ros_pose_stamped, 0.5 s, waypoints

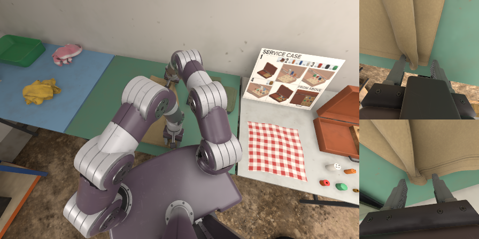R 648 -253 35, 44 -12 -89, 58 80 17, 56. L 239 -88 32, -14 16 -98, -59 -81 -5, 56. Base. Camera 1 -27 774, 42 -18 -89, -40 -92 0
right_pose: {position: {x: 0.6479, y: -0.2529, z: 0.0350}, orientation: {x: 0.317, y: 0.919, z: 0.014, w: 0.234}}
right_gripper: {position: 0.0559}
left_pose: {position: {x: 0.2390, y: -0.0879, z: 0.0319}, orientation: {x: -0.946, y: 0.306, z: 0.094, w: 0.055}}
left_gripper: {position: 0.0561}
base: {forward: 0.0000, left: 0.0000, turn_left: 0.000}

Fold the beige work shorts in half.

right_pose: {position: {x: 0.6455, y: -0.2584, z: 0.0370}, orientation: {x: 0.310, y: 0.924, z: -0.033, w: 0.221}}
left_pose: {position: {x: 0.2378, y: -0.0891, z: 0.0313}, orientation: {x: -0.946, y: 0.306, z: 0.094, w: 0.053}}
base: {forward: -0.0001, left: -0.0002, turn_left: 0.000}
